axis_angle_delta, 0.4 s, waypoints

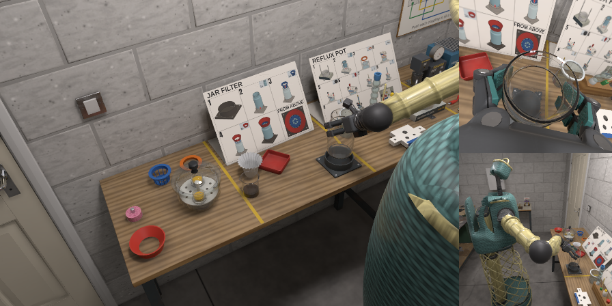R 614 -448 180, 71 -29 -65, -38 -93 0, 94. Base. Camera -19 521 1043, 61 -45 -65, -65 -75 -10

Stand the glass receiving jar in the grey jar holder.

position: 0.4 -0.6 -3.2; gripper: 8.4
base: 0.0 0.0 0.0
